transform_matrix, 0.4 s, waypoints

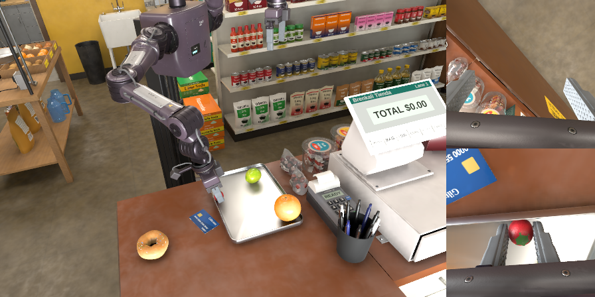R 495 -540 25, 18 18 -97, -71 71 0, 30. L 508 -61 371, 0 0 -100, 0 100 0, 110. Camera 900 -1173 698, -42 72 -55, 88 46 -8
right matrix: -0.684 -0.707 0.179 0.495 -0.682 0.707 0.185 -0.540 -0.257 0.004 -0.966 0.025; gripper: 0.030
left matrix: -1.000 -0.001 -0.002 0.508 -0.001 1.000 0.001 -0.061 0.002 0.001 -1.000 0.371; gripper: 0.110

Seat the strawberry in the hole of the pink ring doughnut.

right matrix: -0.794 -0.572 0.206 0.493 -0.551 0.820 0.152 -0.550 -0.256 0.007 -0.967 0.061; gripper: 0.029
left matrix: -1.000 -0.001 -0.001 0.508 -0.001 1.000 0.000 -0.061 0.001 0.000 -1.000 0.371
